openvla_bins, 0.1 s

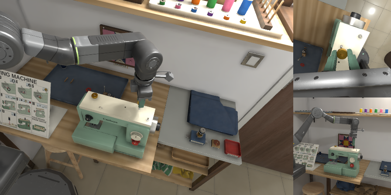R -25 16 721, -12 63 77, 17 78 -61, 25. Base. Camera 892, 12 -63 -77

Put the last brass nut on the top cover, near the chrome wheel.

128 129 130 128 128 128 39 128 128 128
